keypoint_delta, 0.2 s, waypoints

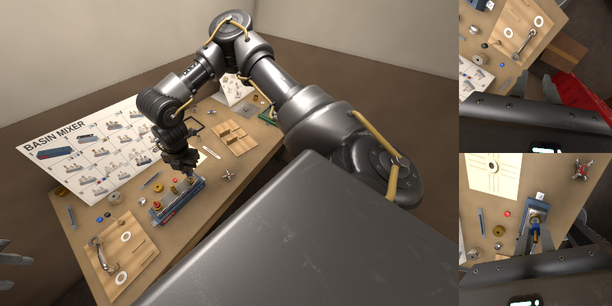R -160 503 301, 0 100 0, 98 0 -19, 19. L -456 410 -2, -1 100 0, -25 0 -97, 31. Base. Camera 642, 0 79 61, 100 0 0

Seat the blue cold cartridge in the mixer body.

R500509499509500498491500502 L500500499 B500500500
